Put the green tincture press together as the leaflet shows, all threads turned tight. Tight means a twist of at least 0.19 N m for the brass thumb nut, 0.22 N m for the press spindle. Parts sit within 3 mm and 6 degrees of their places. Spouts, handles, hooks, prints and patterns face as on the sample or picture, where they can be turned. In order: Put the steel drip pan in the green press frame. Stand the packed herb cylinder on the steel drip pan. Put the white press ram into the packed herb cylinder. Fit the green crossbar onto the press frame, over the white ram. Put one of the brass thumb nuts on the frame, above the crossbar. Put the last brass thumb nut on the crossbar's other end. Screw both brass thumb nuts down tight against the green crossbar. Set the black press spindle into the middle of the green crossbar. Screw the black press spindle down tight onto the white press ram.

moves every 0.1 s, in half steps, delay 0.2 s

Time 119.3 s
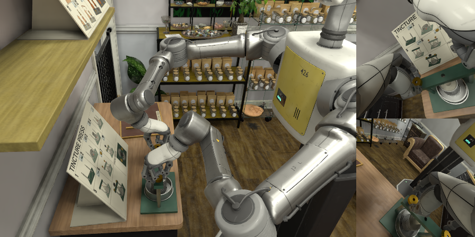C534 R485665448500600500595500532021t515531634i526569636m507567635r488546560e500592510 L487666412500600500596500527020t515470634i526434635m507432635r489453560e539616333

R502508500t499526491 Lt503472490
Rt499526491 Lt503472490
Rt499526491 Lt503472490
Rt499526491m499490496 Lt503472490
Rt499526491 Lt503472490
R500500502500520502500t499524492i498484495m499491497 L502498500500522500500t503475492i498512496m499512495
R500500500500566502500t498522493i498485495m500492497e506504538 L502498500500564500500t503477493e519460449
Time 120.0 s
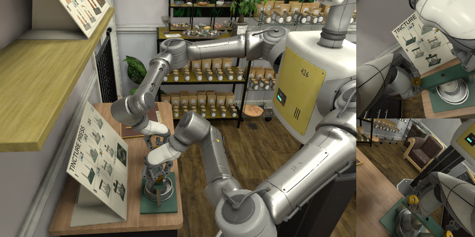C534 R485666448501600500595500532021t515531634i525569636m507567635r488546560e500594510 L487666412500600500596500527020t515470634i526434635m507432635r489453560e539616333

R498500500500602500500t498520493i498486495 L502498500500596500500t503478494i498510497m499511496
R498500502500614500500t498519494i498487496m500493497e519504586 L504498499500608500500t502479494m500510496
R497500503500614500500t498519494 L504498499502610500500t502480494
R497500505498614500500t498518495m500494498e535496603 L504500499502610498500t502480494m500510496
R499500506496604501500t497518495 L504498499502598500500t502481494
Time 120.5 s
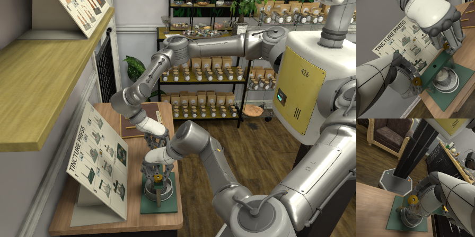C534 R485666448500600501591501458021t515531634i526569635m507567635r488546560e505594529 L488667412500600499590499456021t515470634i526433636m506432635r489453560e544601318

R499500506496582501500t497518495 L502498498502576500500t502482495i498510497
R499500504498566500500t497518495e521482547 L502498498502562498500t502482495
R499500504500560500500t497517495 L499498496502556500500t502482495m500510496
R499502504500564502500t497517495e510492518 L499498496500558500500t502482495e474478532
R501502504500570502500t497517495i497487496e528512541 L500498498498566500500t502482495e485552514
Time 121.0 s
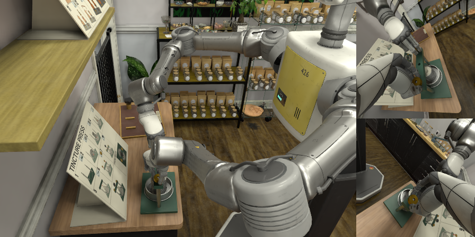C534 R484666449501600501531500405021t515531634i526569636m507567635r488546560e512589546 L488667412500600500533500405021t515469634i526433636m506432635r489453560e537574323

R503502505498574500500t497517495 L502498498500572498500t502483495
R503502505498582500500t497516495e539572536 L502498498500578498500t502483495
R503502505500590502500t497517495 L502498500500586498500t501484495i498512496
R503502505500600502500t497517495 L502498500500594498500t501484495
R505502503500608502500t497516495 L502498500498602500500t501484495e454524588
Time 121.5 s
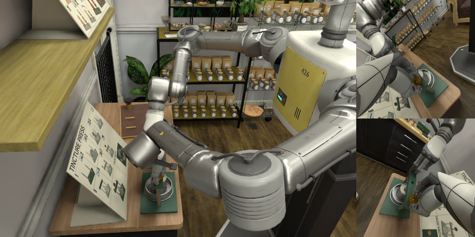C534 R484666449501600501462501407021t515532634i526570636m507567635r488546560e520602555 L488667411499600500467500406021t515469634i526432636m506431636r489453560e532586331

R505502503500612502500t497516495 L502498500498608500500t501484495
R505500503500616502500t497517495 L500498500498610498500t501483495e458498604
R504500501500602502500t497517495m500494498 L500496500498596498500t501483495i498510497e465486592
R504500501502558502500t497517495 L502496500498554498500t501483495
R504500501504518501500t497518495i498488496m500495498 L502496500498518500500t501483495
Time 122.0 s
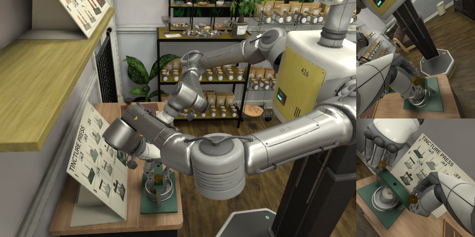C534 R485666450501600498401501484021t515531634i526569636m507567635r488546560e522626541 L488667411500600501403500474021t515469634i526433636m506431635r489453560e521588354

Rt497518495 Lt501483495
Rt497518495 L502496500498500500500t501483495
R502500502t498512497i498492498m500497499 Lt501489497i499507498m500507498
Rt499503500i499498500m500499500 Lt500497500i500502500m500502500
Rt500499500i500501500m500501500 Lt500501500i500499500m500499500
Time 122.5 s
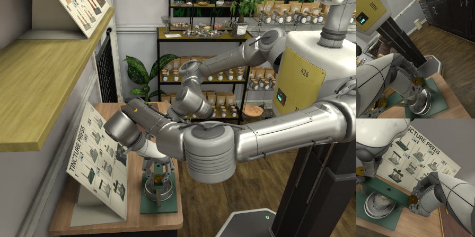C534 R485666450500600500400500500021t515531634i526569635m507567635r488546560e521628538 L488667411500600500401500489021t515469634i526432636m506431635r489453560e520588356

L502498500500498500500
R502500502500498500500t500499500i500501500m500501500 L502498500t500501499i500499499m500499499
Rm500501500 Lt500501500
R502498500500486500500t499496500i500503500m500504500 L504498499500486502500t499504500i500497500m500497500
R502496498500444500500t499493499i500508499m500510500r500498504 L504496499500446502500t499506500i499490500m500492500r500502504
R501494496500406500500t499492500i500509499m500511500r501497507e507430578 L504494499500410500500t499508500i499488500m500491500r500503507e524496433
